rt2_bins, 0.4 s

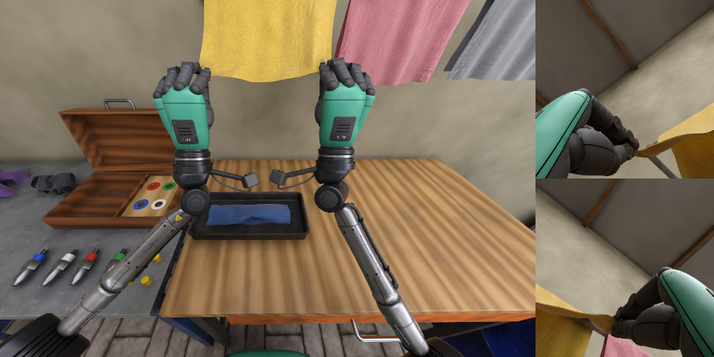R 505 -105 1245, 92 0 40, -40 0 92, 0, tips 16 43 126, 21 51 126, 8 49 127, -12 47 122, -28 49 109. L 504 116 1240, 92 -1 39, 39 0 -92, 0, tips 13 -45 124, 22 -48 125, 6 -50 127, -13 -47 122, -28 -49 110. Base. Head 0 34. Camera 139 0 1311, 75 0 -66, 0 -100 0

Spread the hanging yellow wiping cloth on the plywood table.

0 123 128 130 128 133 128 255 128 128 128 128 128 128 128 128 128 128 128 128 128 128 128 123 128 130 128 133 128 254 128 128 128 128 128 128 128 128 128 128 128 128 128 128 128 128 128 128 128 128
